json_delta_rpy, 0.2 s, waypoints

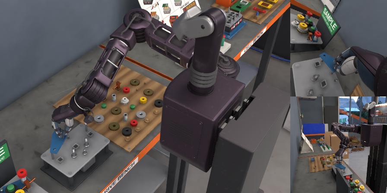R 436 142 1037, 4 6 -100, 82 58 7, 0, tips 13 36 103, 22 45 106, 5 40 103, -8 35 47, -18 35 43. Base. Camera -275 717 1990, 42 -61 -67, -81 -59 3

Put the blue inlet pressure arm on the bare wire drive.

{"arm": {"position": {"x": -1.5, "y": -1.8, "z": -1.2}, "rotation": {"roll": 2.9, "pitch": -2.1, "yaw": -8.6}, "thumb": {"thumb_x": 3.0, "thumb_y": 11.8, "thumb_z": -5.0}, "index": {"index_x": -4.3, "index_y": -10.5, "index_z": -4.1}, "middle": {"middle_x": -0.2, "middle_y": -3.4, "middle_z": -1.9}, "ring": {"ring_x": 0.0, "ring_y": -0.6, "ring_z": 0.4}, "little": {"little_x": 0.6, "little_y": -0.8, "little_z": 0.6}}, "base": {"forward": 0.2, "left": 0.1, "turn_left": 0.0}}
